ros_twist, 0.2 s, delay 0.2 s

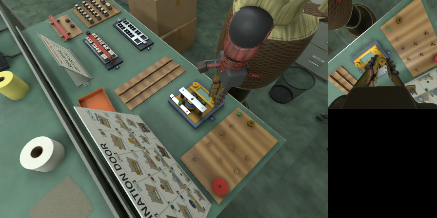R 440 -181 125, -1 -1 -100, 94 34 -1, 22. Base. Camera 784 -268 635, -44 -15 -88, -24 97 -4

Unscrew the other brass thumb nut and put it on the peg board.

twist: {linear: {x: 0.068, y: 0.229, z: -0.034}, angular: {x: -0.02, y: -0.03, z: -0.52}}
gripper: {position: 0.000}
cmd_vel: {linear: {x: 0.000, y: 0.000}, angular: {z: 0.00}}
